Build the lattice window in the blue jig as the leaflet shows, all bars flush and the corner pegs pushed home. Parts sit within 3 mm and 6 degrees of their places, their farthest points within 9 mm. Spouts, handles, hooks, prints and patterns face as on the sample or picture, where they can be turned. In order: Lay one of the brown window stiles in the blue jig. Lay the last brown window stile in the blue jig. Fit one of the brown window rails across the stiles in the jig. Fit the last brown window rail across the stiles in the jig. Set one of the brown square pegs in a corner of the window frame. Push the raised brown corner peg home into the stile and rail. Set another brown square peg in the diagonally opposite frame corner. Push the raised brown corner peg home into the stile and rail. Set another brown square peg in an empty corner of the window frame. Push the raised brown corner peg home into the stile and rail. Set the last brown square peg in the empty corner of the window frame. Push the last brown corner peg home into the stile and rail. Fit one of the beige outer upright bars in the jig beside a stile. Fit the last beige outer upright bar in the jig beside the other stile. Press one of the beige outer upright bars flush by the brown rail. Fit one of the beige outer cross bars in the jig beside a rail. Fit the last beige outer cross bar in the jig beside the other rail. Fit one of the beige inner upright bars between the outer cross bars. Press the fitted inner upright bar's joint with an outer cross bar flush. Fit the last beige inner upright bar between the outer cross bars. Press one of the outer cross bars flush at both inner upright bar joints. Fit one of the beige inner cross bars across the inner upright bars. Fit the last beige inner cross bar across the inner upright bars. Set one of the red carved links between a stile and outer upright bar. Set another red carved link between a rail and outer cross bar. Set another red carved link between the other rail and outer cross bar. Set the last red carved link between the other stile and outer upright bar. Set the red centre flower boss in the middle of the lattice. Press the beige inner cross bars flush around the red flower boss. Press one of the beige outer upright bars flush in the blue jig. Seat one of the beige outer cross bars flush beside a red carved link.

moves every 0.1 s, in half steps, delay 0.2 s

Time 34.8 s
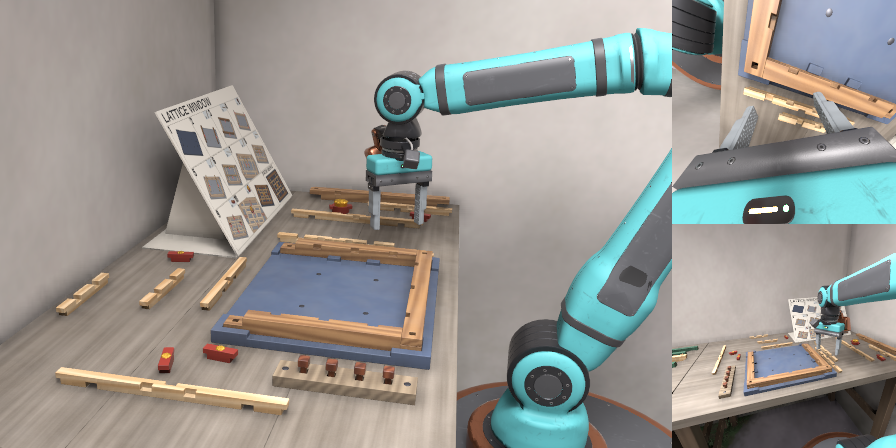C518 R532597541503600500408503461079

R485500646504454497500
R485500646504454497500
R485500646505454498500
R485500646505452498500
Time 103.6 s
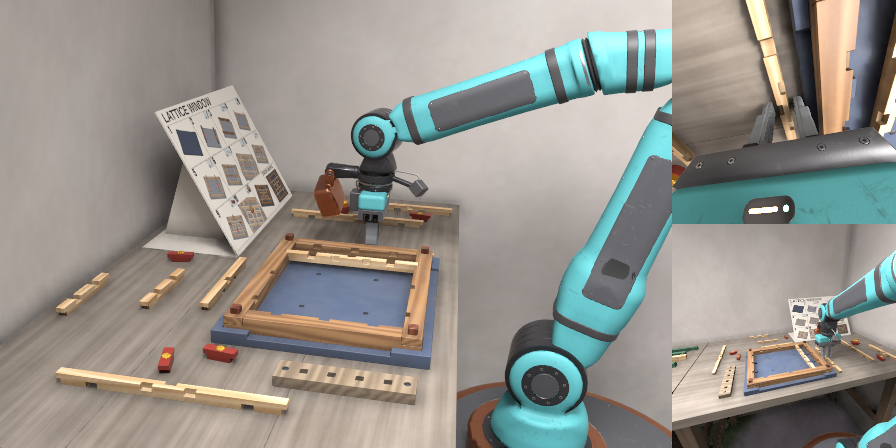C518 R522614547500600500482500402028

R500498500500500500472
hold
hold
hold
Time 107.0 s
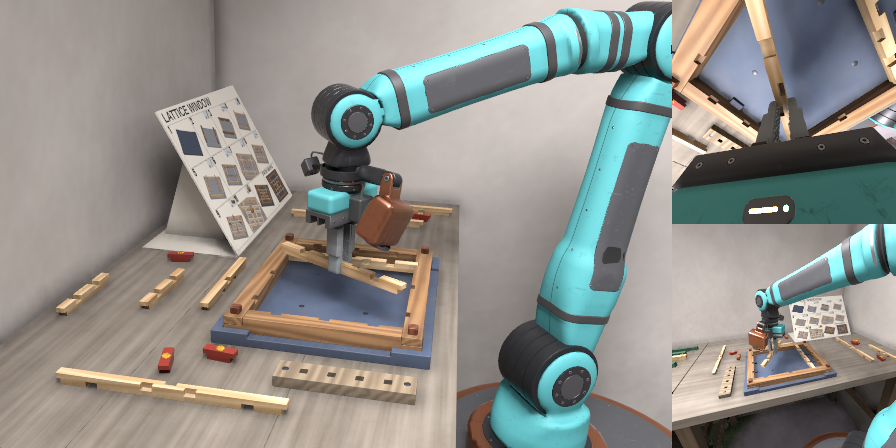C518 R505597482500600501559500580014

R489530450500442500500
R494540471499466502500
R499534488
R501520498
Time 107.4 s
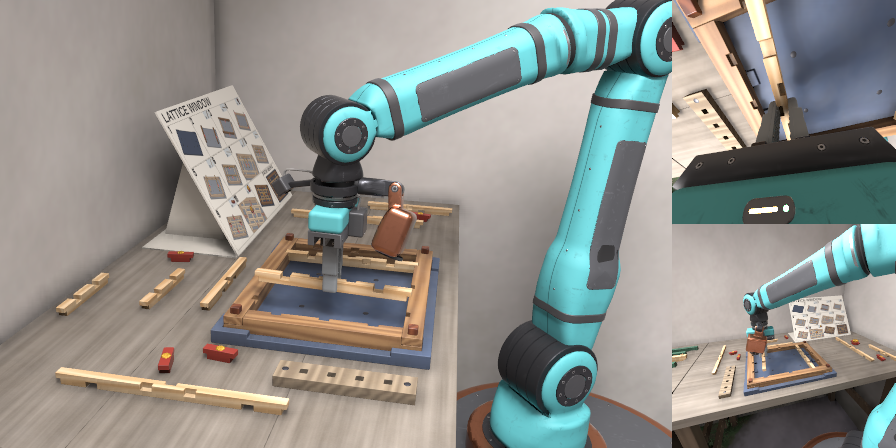C518 R502600472500600501522499598014

hold
hold
hold
R502498501
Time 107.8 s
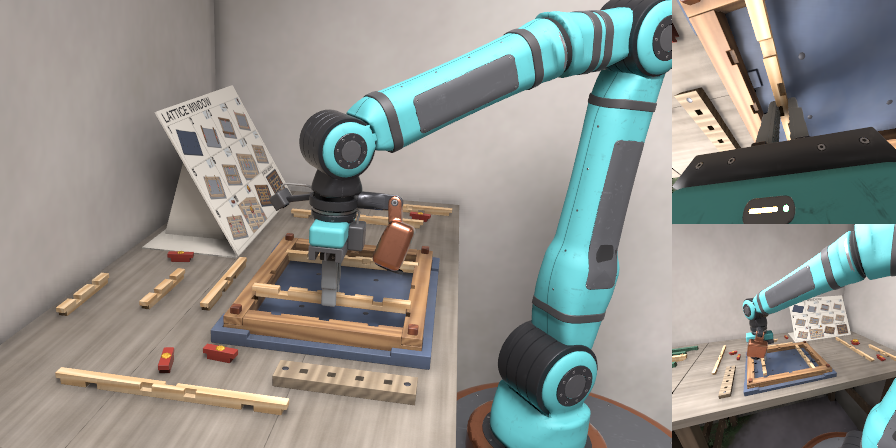C518 R502604471499600500519500598014

R502500501
R502504501
R502508501
R502510501
R502510501
R502510501
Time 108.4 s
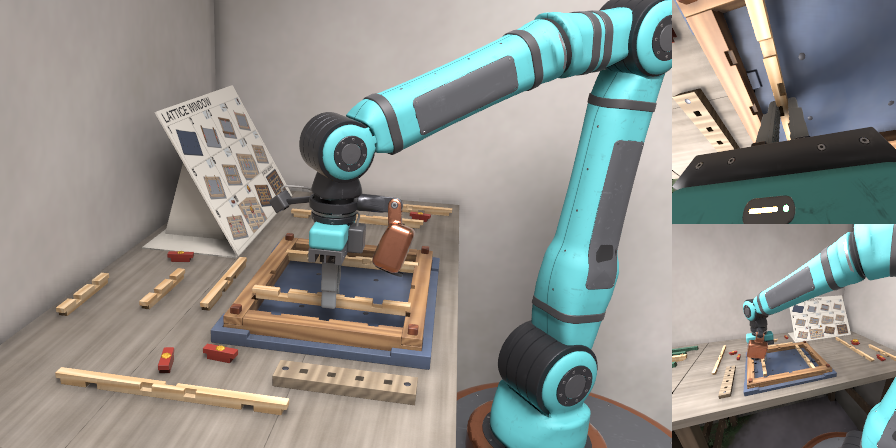C518 R502605471500600500519500598014

R502512501
R502514501
R502514501
R502516501
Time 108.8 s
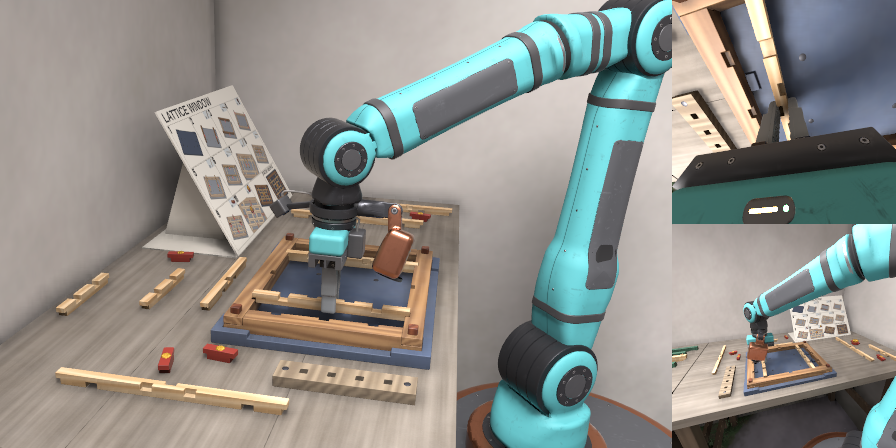C518 R502607471499600500519500598014

R502516501500500500500
R502514501
hold
hold
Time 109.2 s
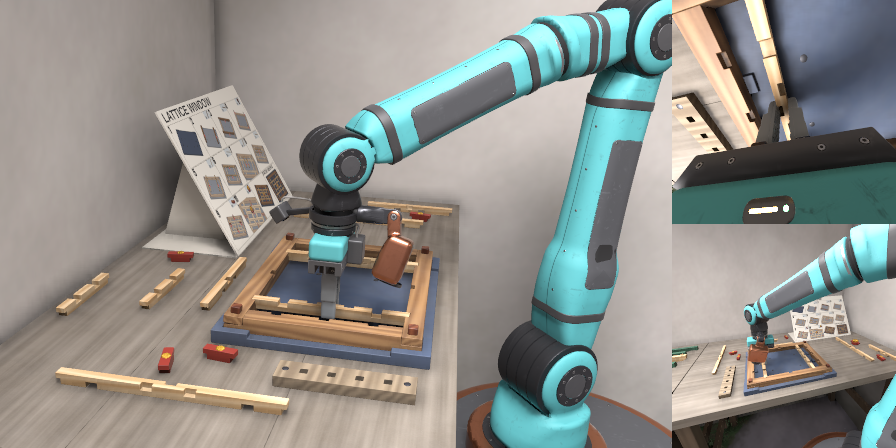C518 R502609471499600500519500598014

hold
R502504501500500500510
R502500501
R502494501
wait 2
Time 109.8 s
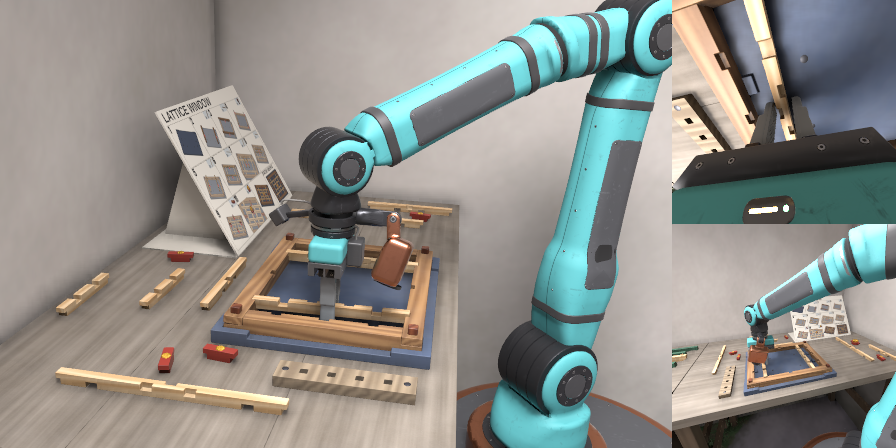C518 R502610471500600500519500598024

hold
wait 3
R502474501500504500500
R502454501500512500500
R502448501500534500500
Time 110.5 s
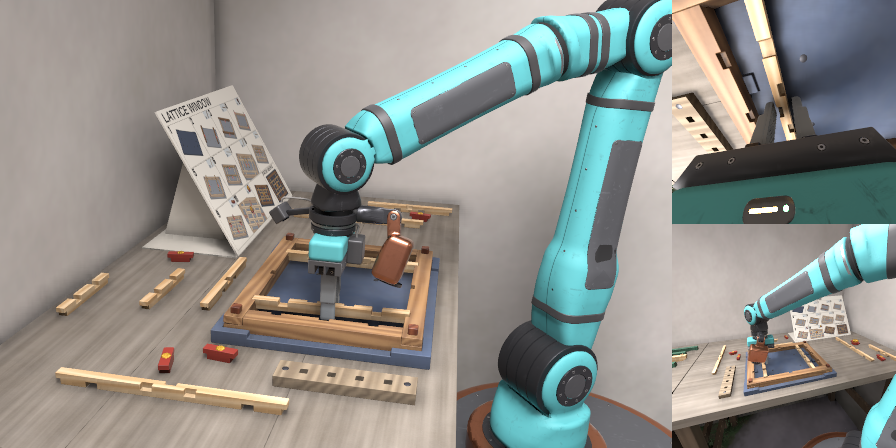C518 R502609471499600500519500598024

R502462501500556500500
R500478500500574500500
R500488500500580500500
R502494501500582500500
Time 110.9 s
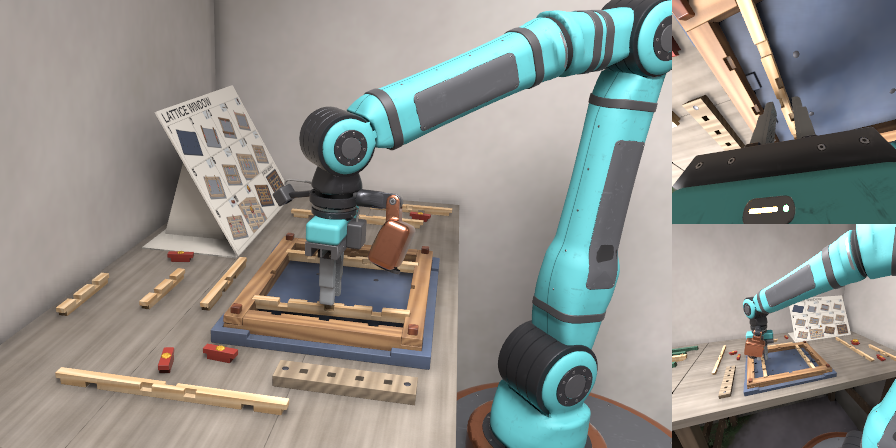C518 R502603471500600500533500594024

R503496499500582500500
R503498499500582500500
R502498501500582500500
R502498501499582502500
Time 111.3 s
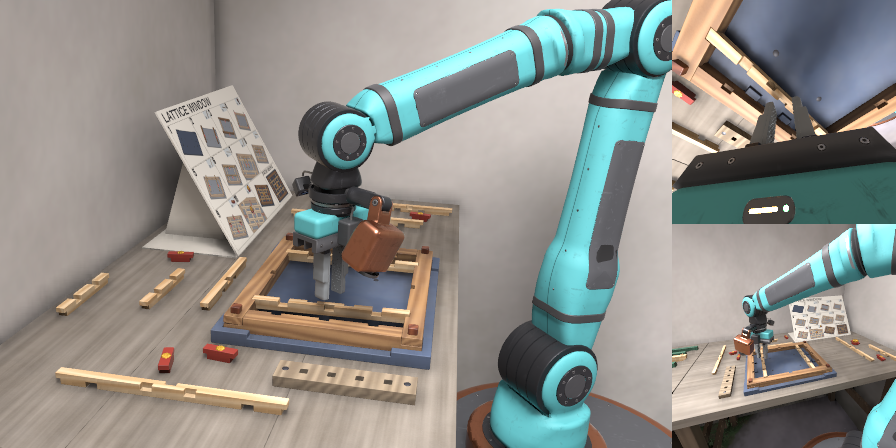C518 R502602471500600500572500569024

R502498501499582502500
R502498501499580502500
R502498501500578500500
R502498501500566500500
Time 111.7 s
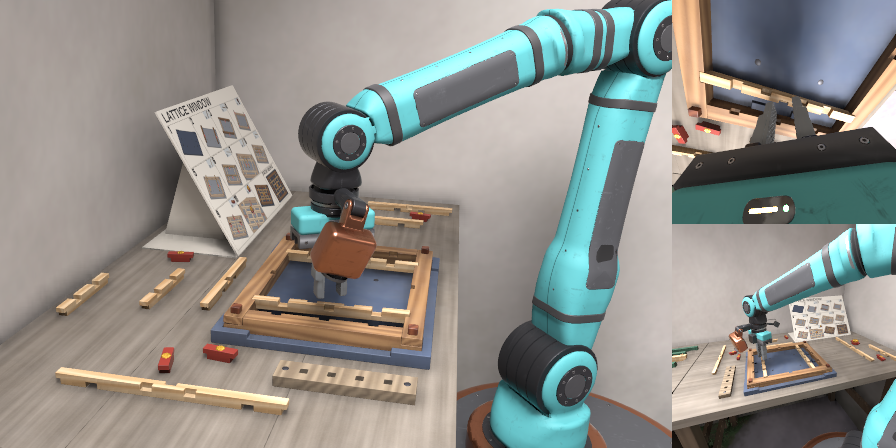C518 R502601471500600500596500528024

R502498501500550500500
R502498501500530500500
hold
hold
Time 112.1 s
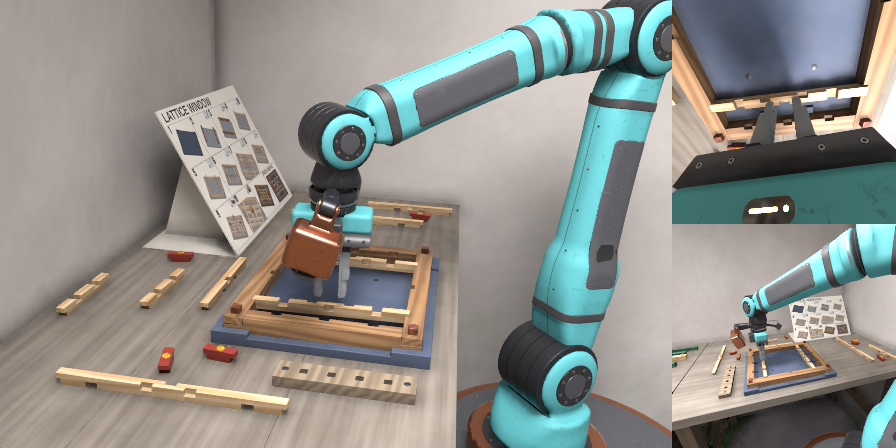C518 R502602471500600500599500488024

hold
hold
R483498503498500499540
R463500507498500499540
R448504510499500497540
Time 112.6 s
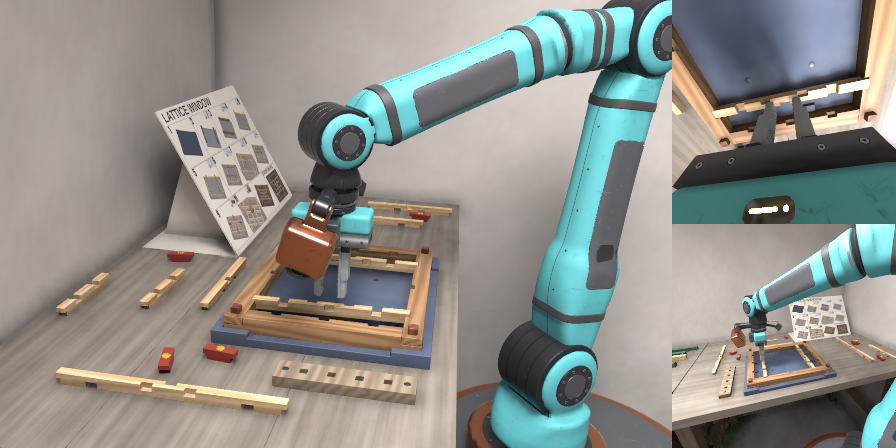C518 R502602471500600500598500482024

R444506510500500496540
R446506511500500496540
R444502510499500497540
R446504511499500497540
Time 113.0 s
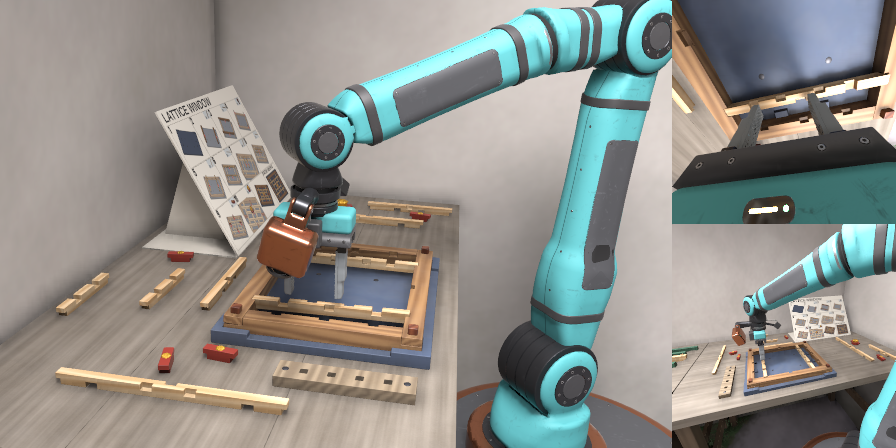C518 R496602472501600500598499482064

R448504510499500497540
R463512508499500497537
R481518506
R496522503
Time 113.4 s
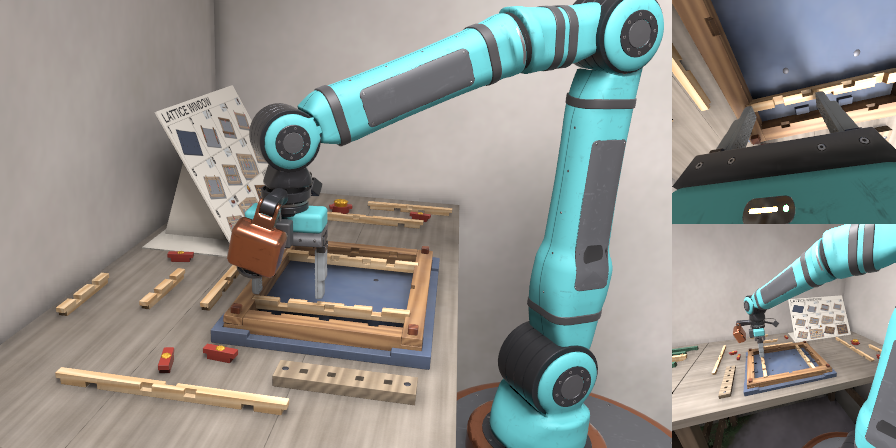C518 R485603474504600499598496482095

R502524501
R503530499
R503536499
R503536499
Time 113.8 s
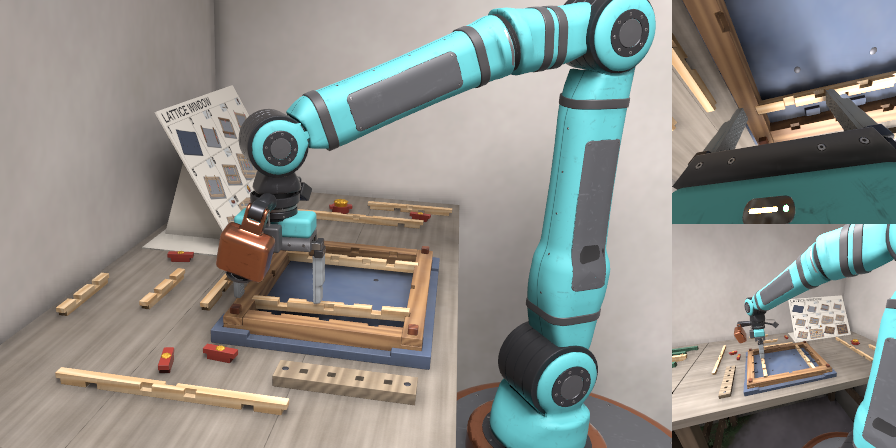C518 R483605475503600499598496482110

hold
R504534500
hold
hold
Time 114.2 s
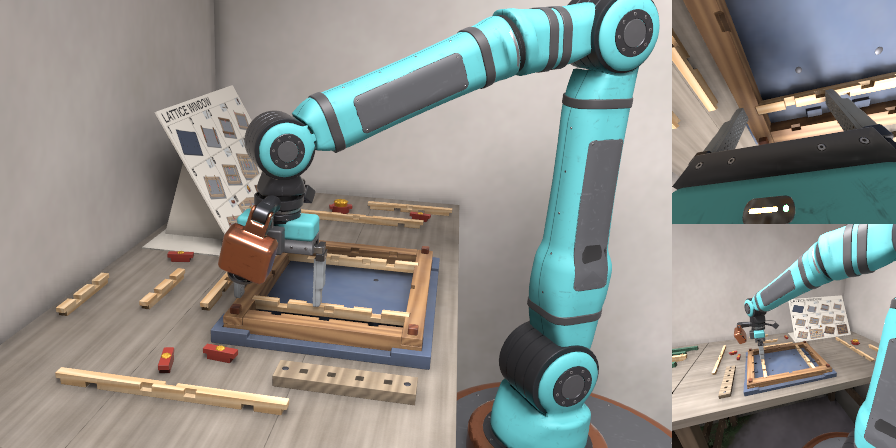C518 R482606475500600500598500481109

R504506500
R505482507
R511468541
R518460582
R526466620
R528480634
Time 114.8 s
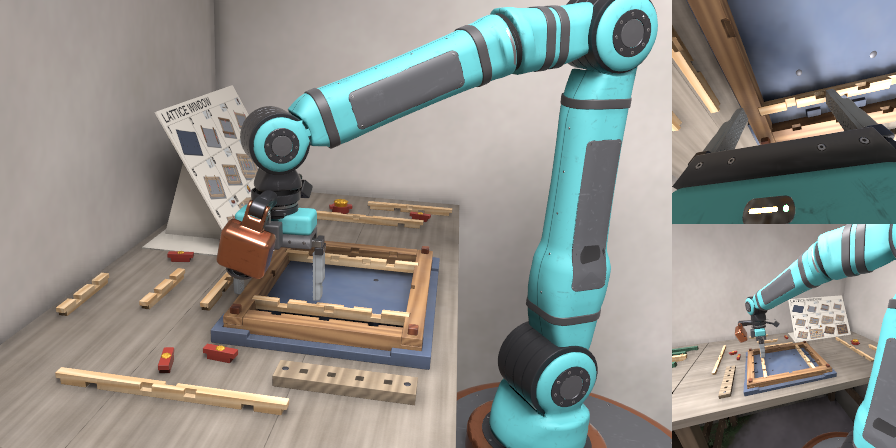C518 R482605476503600499598497482110

R528492638
R527498640
R527500637
R527506631
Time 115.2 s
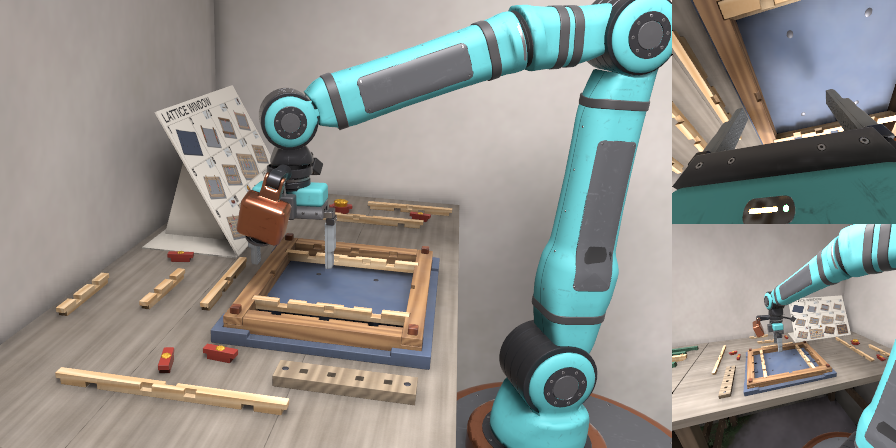C518 R487601499505600498598495482110

R523512609
R516518581
R510522547
R506526521
